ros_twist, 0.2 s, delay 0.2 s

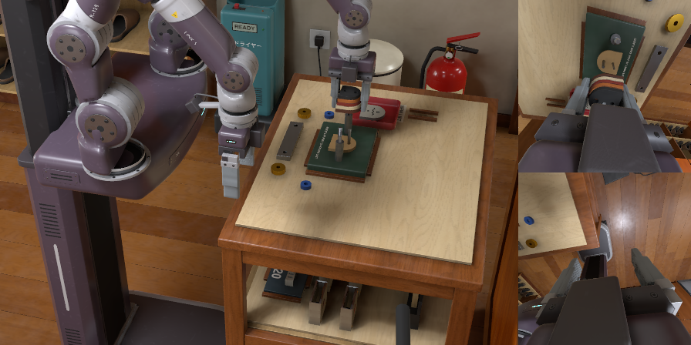R 299 -175 194, -1 0 -100, 0 -100 0, 94. L 444 216 135, 0 0 -100, -100 0 0, 54. Base. Camera 659 -1408 1162, -20 77 -60, 97 25 -1

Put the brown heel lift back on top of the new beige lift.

right_twist: {linear: {x: 0.000, y: 0.000, z: 0.000}, angular: {x: 0.00, y: 0.00, z: 0.00}}
right_gripper: {position: 0.094}
left_twist: {linear: {x: -0.002, y: -0.003, z: -0.085}, angular: {x: 0.00, y: 0.00, z: 0.00}}
left_gripper: {position: 0.044}
cmd_vel: {linear: {x: 0.000, y: 0.000}, angular: {z: 0.00}}
